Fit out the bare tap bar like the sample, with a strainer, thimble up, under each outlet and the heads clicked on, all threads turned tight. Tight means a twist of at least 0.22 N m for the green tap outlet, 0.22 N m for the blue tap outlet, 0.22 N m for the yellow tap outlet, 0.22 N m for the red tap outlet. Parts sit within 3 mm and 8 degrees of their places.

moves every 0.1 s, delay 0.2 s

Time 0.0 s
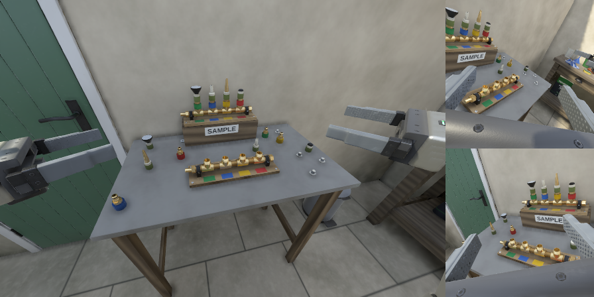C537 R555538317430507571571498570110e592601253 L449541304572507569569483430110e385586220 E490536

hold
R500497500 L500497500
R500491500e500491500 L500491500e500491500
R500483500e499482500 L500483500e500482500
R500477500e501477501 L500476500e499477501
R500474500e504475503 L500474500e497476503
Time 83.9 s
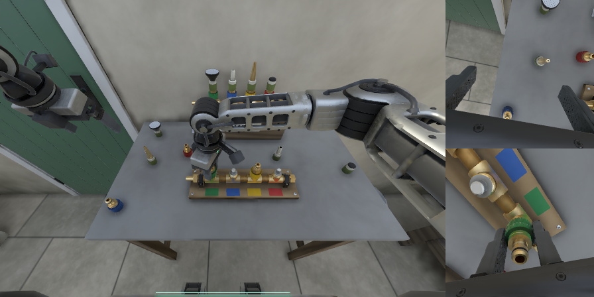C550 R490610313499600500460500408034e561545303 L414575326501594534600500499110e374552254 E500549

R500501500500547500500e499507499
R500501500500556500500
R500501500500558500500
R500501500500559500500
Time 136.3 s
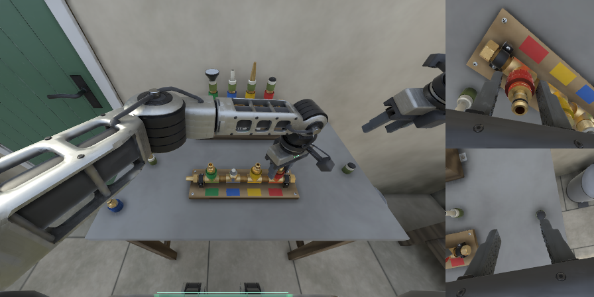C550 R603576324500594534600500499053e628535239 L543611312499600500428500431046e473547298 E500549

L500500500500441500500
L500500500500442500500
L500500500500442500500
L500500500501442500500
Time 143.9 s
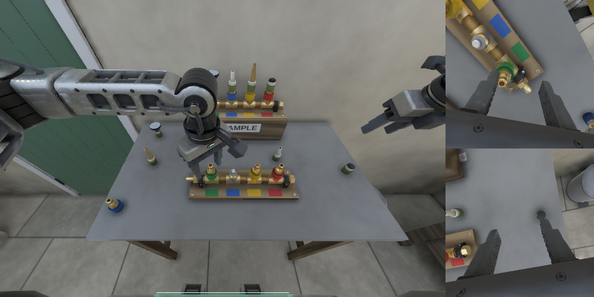C550 R603576324500594534600500500053e628535239 L483592304500600501432501427054e408537297 E500549

L446504491500464500500
L446503491500465500500
L446503492499465501500
L447503492499466501500
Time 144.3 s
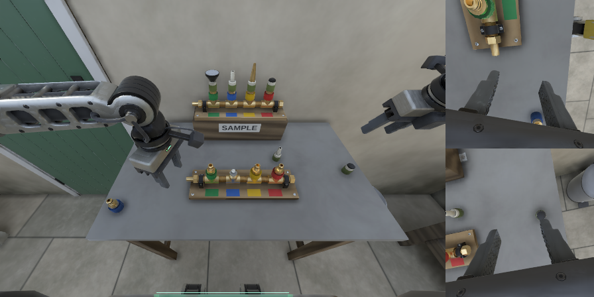C550 R603577324500594534600500500053e628535239 L460594300500600500480500402054e387538280 E500549

L447503492500467500500
L446504491500469500500
L446506491500471501500
L452515493500472501500
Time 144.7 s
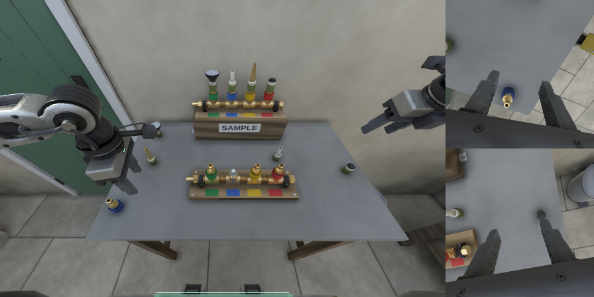C550 R603577324500594534600500500053e628535239 L436595297501600500531500405054e373537256 E500549

L461528494500474500500
L473534496500481500500
L486531498500491501500
L495521500
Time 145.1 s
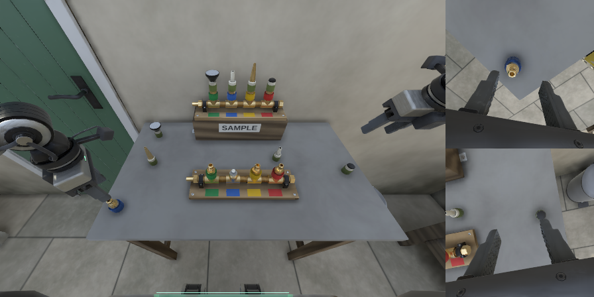C550 R603576324500594534600500499053e628535239 L417604294501600500566499425054e369536241 E500549

L499509500500500500500
hold
hold
hold
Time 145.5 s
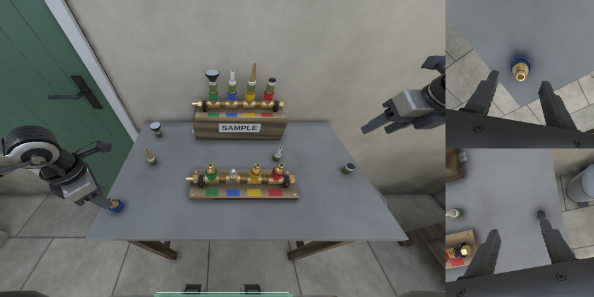C550 R603576324500594534600500499053e628535239 L415611293500600500569500428054e369537241 E500549

hold
L501512500
L501524500
L501530500
L500531500
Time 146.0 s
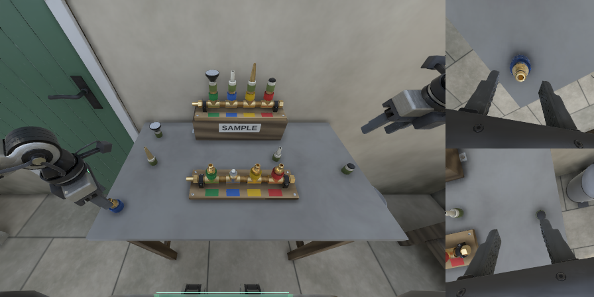C550 R603576324500594534600500499053e628535239 L415617293500600500569500428054e369538243 E500549

L500526500
L501518500
L500509500
hold
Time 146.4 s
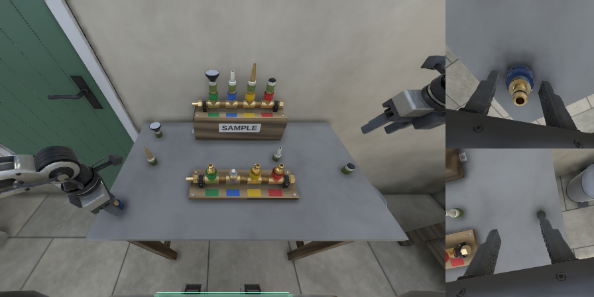C550 R603576324500594534600500499053e628535239 L415627293500600500569500428054e370542246 E500549

hold
hold
L500500500500500500460
L500500500500500500460
L500500500500500500460
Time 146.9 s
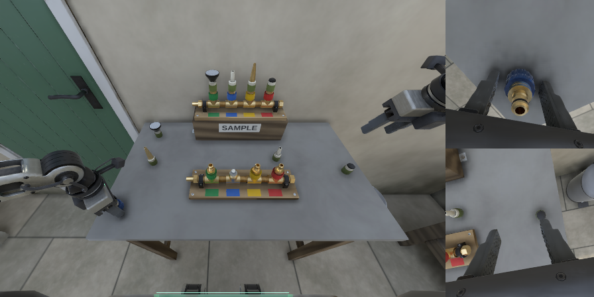C550 R603576324500594534600500499053e628535239 L415628293500600500569500428054e370542246 E500549

L500500500500500500490
L500497500500500500490
L500486500500500500490
L501472501500499500500
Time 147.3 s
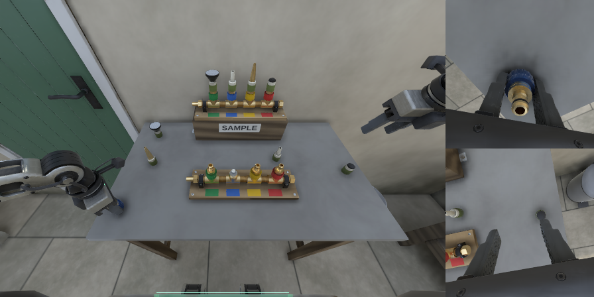C550 R603576324500594534600500499053e628535239 L415628293500600500569500428034e370542246 E500549

L506460501500493501500
L513454502500486500500
L525459504499479500500
L537469507499475500500e506498532
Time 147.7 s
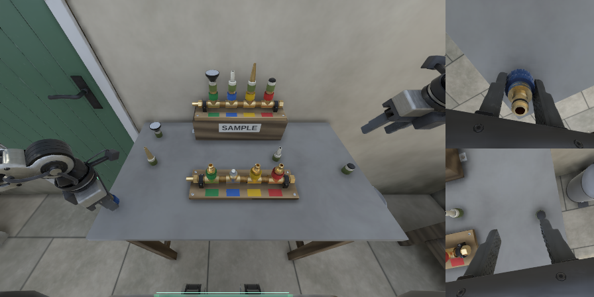C550 R603576324500594534600500499053e628535239 L418612294500600500577500436034e370538243 E500549

L547480509500472500500
L551486509500470500500
L552491508499468500500
L552492509500467500500
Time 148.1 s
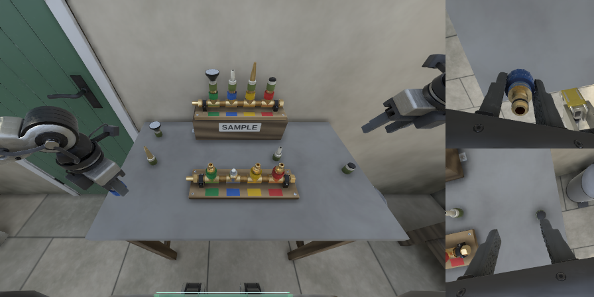C550 R603576324500594534600500499053e628535239 L434602297500600500594500466034e375538261 E500549

L553492510500466500500e534502550
L552491509500466500500e539498547
L552491509500465500500
L552491509501465500500
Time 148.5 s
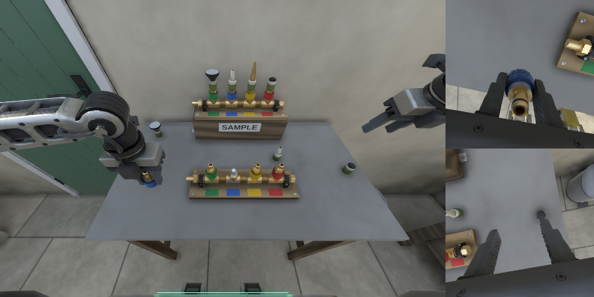C550 R603576324500594534600500499053e628535239 L457598300500600499599500514034e390539283 E500549

L552491509501466499500
L552491510500467499500
L552491510500467500500
L553491509500468500500
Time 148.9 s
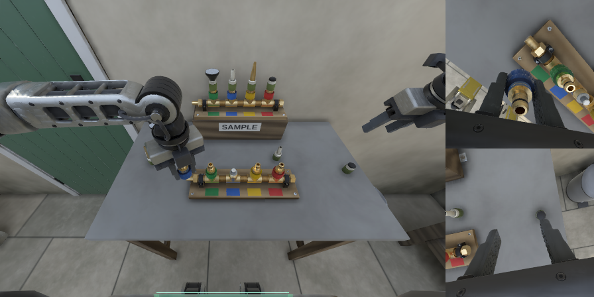C550 R603575324500594534600500499053e628535239 L479594304500600500579500561034e410539297 E500549

L552491509501470500500
L550494509501472500500
L541507510501475499500
L529520511500479499500
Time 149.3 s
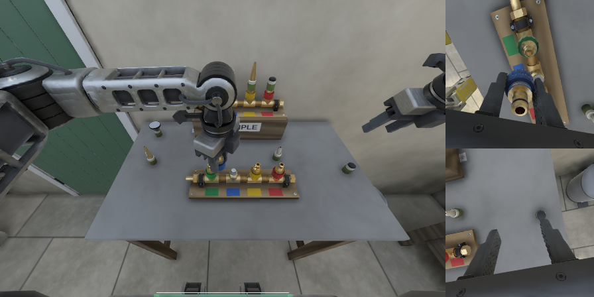C550 R603575324500594534600500499053e628535239 L505590309499600500539501592034e433538304 E500549

L511525509500487499500
L497522505
L493513502
L496505500500500500500
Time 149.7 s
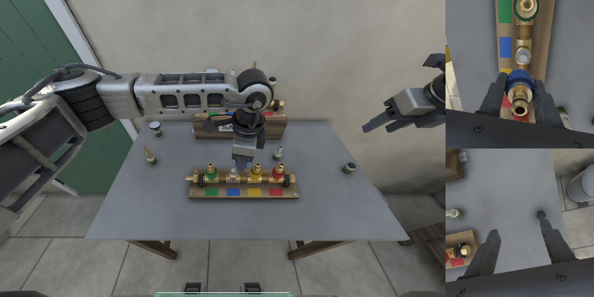C550 R603576324500594534600500500053e628535239 L512599312500600500519500598034e440543304 E500549

hold
hold
L496503501500501500500
L493507501500502500500
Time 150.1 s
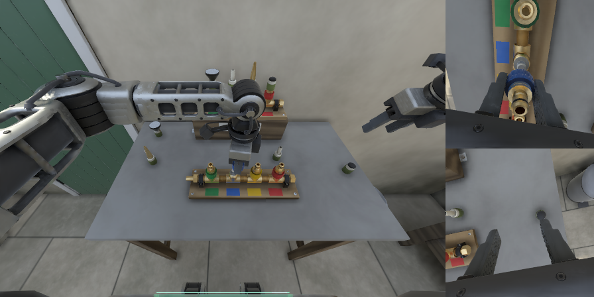C550 R603576324500594534600500499053e628535239 L511600312500600500519500598034e439543304 E500549

L493510501500502500500
L495510501500502500500
L497511501
L499513500
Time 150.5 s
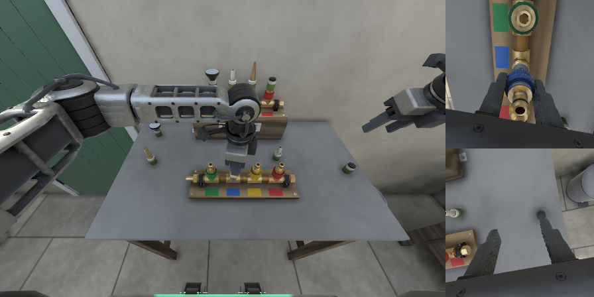C550 R603575324500594534600500499053e628535239 L508603312500600500521500598034e436545304 E500549

L500512500
L500509500
L500507500
L500505500500504500500
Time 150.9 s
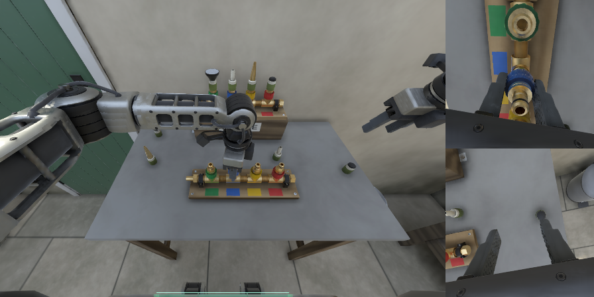C550 R603576324500594534600500499053e628535239 L508608313500600500522500598034e436548304 E500549

L500502500500524500500
L500502499500546500500
L500502499500557500500
L500502499500559500500
